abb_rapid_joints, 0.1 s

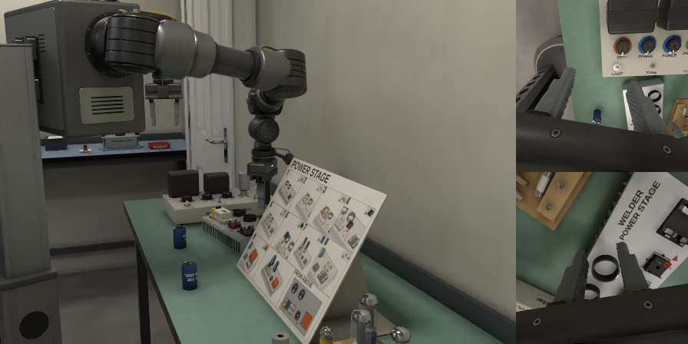R joints 81 8 -106 76 -71 -4 38, 543 -86 102, 0 0 -100, -86 -51 0, 34. L joints 119 40 -118 126 -70 13 48, 439 271 312, 0 0 -100, 82 -57 0, 60. Torso joints 895. Base. Camera -441 -1248 490, 63 76 -19, 77 -64 -1
T_ROB_R: MoveAbsJ [81.5,7.9,-106.3,75.9,-71.1,-4.0,38.1], vmax, fine, tool0;
T_ROB_R: g_MoveTo 33.8;
T_ROB_L: MoveAbsJ [118.8,39.6,-117.8,126.0,-70.3,12.5,48.4], vmax, fine, tool0;
T_ROB_L: g_MoveTo 59.8;
Set_torso [894.5];
Set_base [0.0,0.0,0.0];

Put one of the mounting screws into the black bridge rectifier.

T_ROB_R: MoveAbsJ [79.3,5.3,-104.2,61.8,-71.5,-2.8,48.2], vmax, fine, tool0;
T_ROB_R: g_MoveTo 33.3;
T_ROB_L: MoveAbsJ [118.7,39.6,-117.8,125.9,-70.3,12.5,48.3], vmax, fine, tool0;
Set_base [-0.1,0.0,0.0];
